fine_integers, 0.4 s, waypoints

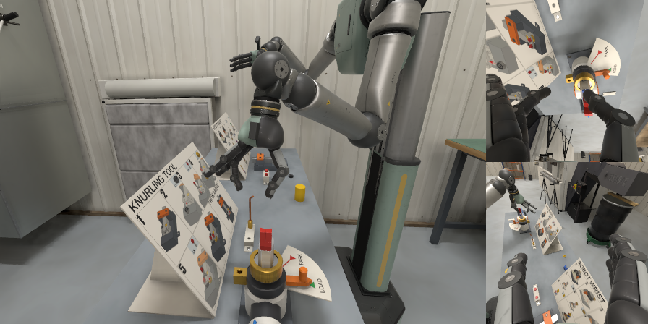R 506 -120 505, 42 83 -37, 91 -37 21, 126, tips 0 -75 145, 23 74 147, 0 74 147, -23 74 147. L 434 553 254, 13 23 -96, -95 32 -5, 51, tips 0 35 145, 23 -100 131, 0 -34 147, -23 -103 129. Base. Camera 405 993 475, 11 -93 -35, -99 -11 -3
50622,-11988,50529,-17886,-13978,-13929,12610,0,-7531,14509,2303,7363,14674,0,7363,14674,-2303,7363,14674,43409,55322,25442,-16952,23444,1587,5107,0,3510,14468,2303,-10031,13126,0,-3367,14654,-2303,-10268,12916,0,0,0

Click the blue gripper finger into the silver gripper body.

50599,-12012,50537,-17887,-13988,-13934,12610,0,-7528,14510,2303,7361,14675,0,7361,14675,-2303,7361,14675,47870,42635,25573,-11432,26660,594,5187,0,3588,14471,2303,-10261,12894,0,-3397,14654,-2303,-10210,12963,5,-6,-3
